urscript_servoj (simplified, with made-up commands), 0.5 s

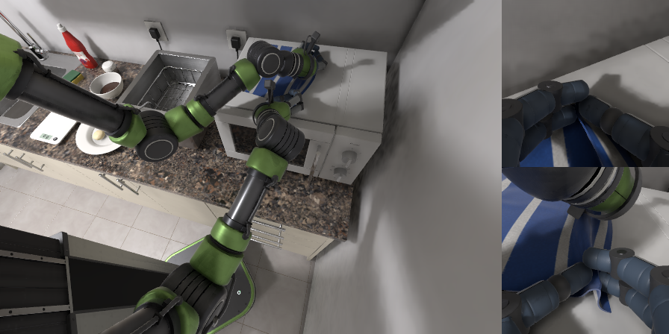R joints -31 12 98 44 -64 41, 600 179 1195, 79 52 -33, 61 -73 31, 0, tips 0 -4 140, 12 7 143, -12 14 145. L joints 3 16 92 17 -47 71, 767 292 1196, 80 50 -33, 41 -86 -31, 0, tips 0 4 140, 12 -6 143, -12 -13 145. Torso joints 823. Camera 320 -214 1669, 15 46 -87, 88 -46 -9
right: servoj([-0.5438, 0.2140, 1.7147, 0.7703, -1.1230, 0.7175])
right: rq_move(255)
right: set_thumb([0.000, -0.004, 0.140])
right: set_index([0.012, 0.007, 0.143])
right: set_middle([-0.012, 0.014, 0.145])
left: servoj([0.0441, 0.2873, 1.6129, 0.2898, -0.8280, 1.2392])
left: rq_move(255)
left: set_thumb([0.000, 0.004, 0.140])
left: set_index([0.012, -0.006, 0.143])
left: set_middle([-0.012, -0.013, 0.145])
set_torso([0.823])

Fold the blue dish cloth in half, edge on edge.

right: servoj([-0.5566, 0.2149, 1.7341, 0.7584, -1.1351, 0.7520])
right: set_thumb([0.000, 0.001, 0.139])
right: set_index([0.012, 0.001, 0.142])
right: set_middle([-0.012, 0.001, 0.142])
left: servoj([0.0581, 0.2811, 1.6427, 0.3043, -0.8620, 1.2407])
left: set_thumb([0.000, -0.001, 0.139])
left: set_index([0.012, -0.002, 0.142])
left: set_middle([-0.012, -0.002, 0.142])
